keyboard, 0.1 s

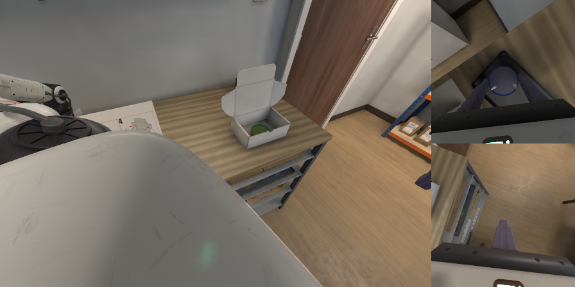R 437 302 184, 18 97 13, 58 0 -82, 0. L -568 521 475, -20 98 0, 0 0 100, 84. Base. Head 54 46. Camera 1363, 0 72 70, 100 0 0

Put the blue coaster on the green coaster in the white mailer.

L> d3 r13 w3 x11
